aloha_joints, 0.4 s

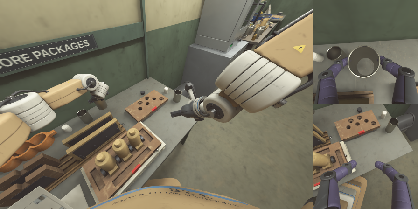R joints 125 16 -111 141 -69 -21 -72, 380 -137 327, 55 14 -82, 26 -97 1, 40, tips 0 -28 146, 0 28 147. L joints 75 17 -82 47 -56 -53 -127, 640 341 196, 54 46 -71, 64 -77 -1, 58, tips 0 34 145, 0 -41 146. Torso joints 579. Base. Camera 104 -9 688, 67 -5 -74, -8 -100 0
[1.312, 0.290, -1.435, 0.815, -0.979, -0.926, -2.220, 0.46, 0.000, 0.034, 0.145, 0.000, -0.041, 0.146, 2.178, 0.275, -1.937, 2.456, -1.208, -0.359, -1.252, 0.32, 0.000, -0.028, 0.146, 0.000, 0.028, 0.147, 0.579, 0.000, 0.000, 0.000]

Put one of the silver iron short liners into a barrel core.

[1.313, 0.289, -1.433, 0.815, -0.981, -0.927, -2.221, 0.34, 0.000, 0.002, 0.134, 0.000, 0.005, 0.131, 2.177, 0.273, -1.937, 2.456, -1.208, -0.360, -1.252, 0.32, 0.000, -0.028, 0.146, 0.000, 0.028, 0.146, 0.579, -0.057, 0.056, -0.164]
